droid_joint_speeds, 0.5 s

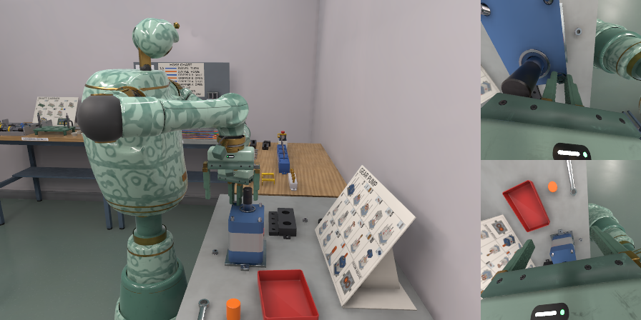R joints 117 77 -114 124 -119 105 -77, 352 -355 293, 1 0 -100, -100 0 -1, 110. L joints 67 -4 -85 88 105 -119 19, 340 -97 165, 0 1 -100, -93 36 1, 16. Torso joints 465. Base. Camera 428 -1158 621, -7 96 -28, 100 7 0

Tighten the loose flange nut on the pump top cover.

[-0.01, 0.00, 0.00, -0.01, 0.00, -0.01, 0.00, 0.00, -0.17, -0.01, 0.16, 0.01, -0.07, -0.22, -1.98, 1.00, 0.002, 0.000, 0.000, 0.000]
